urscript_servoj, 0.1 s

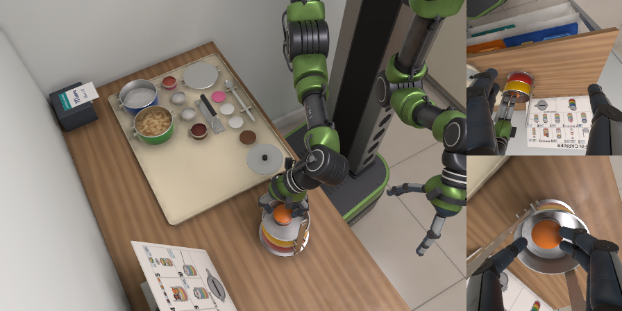R joints -54 46 45 -43 -93 -88, 518 248 112, 4 -3 -100, -78 63 -5, 46, tips 0 -34 145, 12 29 146, -12 29 146. L joints 58 -8 137 16 -85 -161, 343 477 203, 38 -19 -91, 45 89 0, 126, tips 0 75 145, 12 -74 147, -12 -74 147. Torso joints 658. Base. Camera 879 571 1139, -30 -44 -85, -79 62 -4
servoj([-0.9476, 0.7988, 0.7879, -0.7461, -1.6160, -1.5400]) # right
rq_move(162) # right
set_thumb([0.000, -0.034, 0.145]) # right
set_index([0.012, 0.029, 0.146]) # right
set_middle([-0.012, 0.029, 0.146]) # right
servoj([1.0174, -0.1450, 2.3875, 0.2743, -1.4775, -2.8131]) # left
rq_move(0) # left
set_thumb([0.000, 0.075, 0.145]) # left
set_index([0.012, -0.074, 0.147]) # left
set_middle([-0.012, -0.074, 0.147]) # left
set_torso([0.658])
set_base([0.000, 0.000, 0.0000])

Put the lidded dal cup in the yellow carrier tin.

servoj([-0.9940, 0.7830, 0.7837, -0.9104, -1.5882, -1.5416]) # right
rq_move(197) # right
set_thumb([0.000, -0.026, 0.144]) # right
set_index([0.012, 0.025, 0.145]) # right
set_middle([-0.012, 0.026, 0.145]) # right
servoj([1.0169, -0.1451, 2.3875, 0.2735, -1.4773, -2.8131]) # left
set_base([0.000, 0.000, -0.0001])
